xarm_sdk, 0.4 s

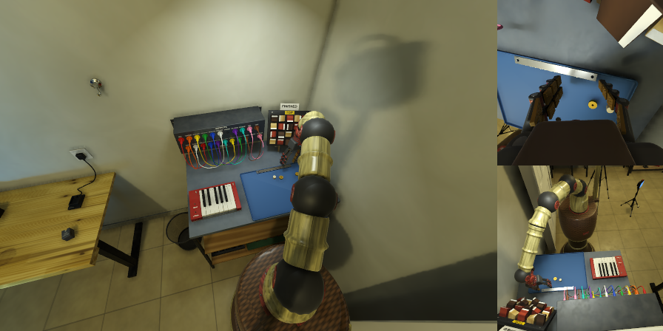R 557 -505 69, 2 20 -98, -12 -97 -20, 81. Base. Camera 43 141 964, 54 -35 -77, -55 -84 0
arm.set_servo_cartesian([556.7, -505.0, 68.7, -168.4, 0.1, -7.0])
arm.set_gripper_position(519)
base.move(0.0, 0.0, 0.0)

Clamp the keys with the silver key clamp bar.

arm.set_servo_cartesian([556.1, -504.6, 64.0, -168.4, 0.1, -7.5])
